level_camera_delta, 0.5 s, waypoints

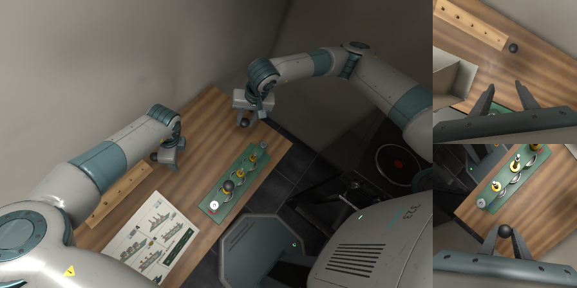R 149 706 415, -1 100 2, -100 -1 7, 36. L -100 728 268, 1 100 -1, 6 1 100, 59. Base. Camera 876, 5 91 41, 100 -6 0

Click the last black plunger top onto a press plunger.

R534464386499495498490 L399569554501437502500 B500500500
